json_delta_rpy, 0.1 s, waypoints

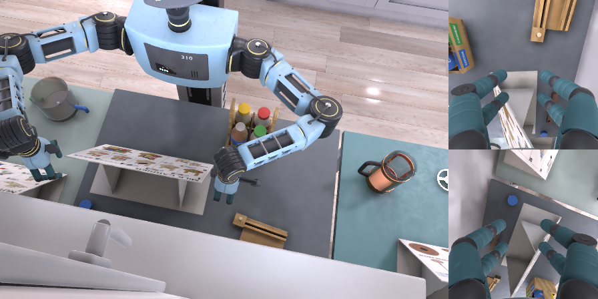R 513 -271 298, 1 0 -100, -93 -37 -1, 46, tips 19 -31 131, 19 31 131, -19 31 131, -19 -31 131. L 448 228 225, 0 -2 -100, 100 -3 0, 43, tips 18 29 131, 19 -29 131, -19 -29 131, -19 29 131. Base. Camera 749 273 1286, -37 -7 -93, -21 98 1

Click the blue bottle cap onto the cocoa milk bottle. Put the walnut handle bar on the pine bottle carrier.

{"right": {"position": {"x": 46.2, "y": 6.0, "z": -54.4}, "rotation": {"roll": -0.2, "pitch": 0.4, "yaw": 0.5}, "thumb": {"thumb_x": 0.0, "thumb_y": -0.2, "thumb_z": 0.0}, "index": {"index_x": 0.0, "index_y": 0.3, "index_z": 0.0}, "middle": {"middle_x": 0.0, "middle_y": 0.3, "middle_z": 0.0}, "ring": {"ring_x": 0.0, "ring_y": 0.1, "ring_z": -0.2}}, "left": {"position": {"x": 72.8, "y": -21.0, "z": -63.4}, "rotation": {"roll": -13.4, "pitch": 0.5, "yaw": -1.6}, "thumb": {"thumb_x": 0.7, "thumb_y": 0.0, "thumb_z": -0.7}, "index": {"index_x": 0.0, "index_y": 0.1, "index_z": 0.1}, "middle": {"middle_x": 0.0, "middle_y": 0.0, "middle_z": 0.1}, "ring": {"ring_x": 0.0, "ring_y": 0.6, "ring_z": -0.7}}, "base": {"forward": 0.5, "left": -1.0, "turn_left": 0.0}}
